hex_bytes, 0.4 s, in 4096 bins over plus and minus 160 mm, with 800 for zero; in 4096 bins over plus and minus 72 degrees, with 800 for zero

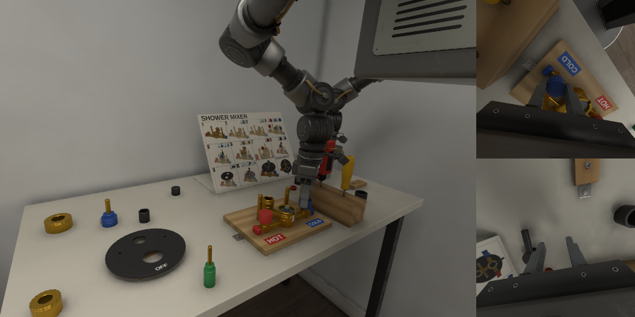R 344 329 940, 0 100 0, 64 0 -77, 40. L 206 318 668, 0 100 0, -38 0 -93, 34. Base. Camera 386, 1 29 96, 100 -4 0

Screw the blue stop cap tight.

800800800800800800A257FB7FB7FA80680ABF78E3800800800
